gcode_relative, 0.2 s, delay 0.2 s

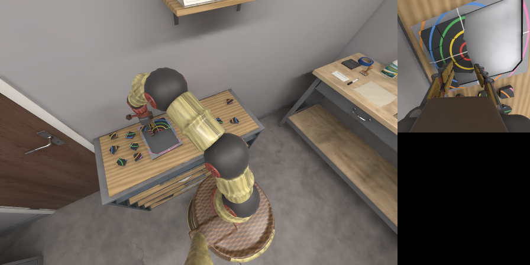R 630 218 54, 0 0 -100, -99 17 0, 57. Base. Camera 40 165 870, 46 -23 -86, -44 -90 0

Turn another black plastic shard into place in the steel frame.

G91 G1 X0.0 Y0.0 Z0.0 A0.0 B0.0 C0.0 S71.8
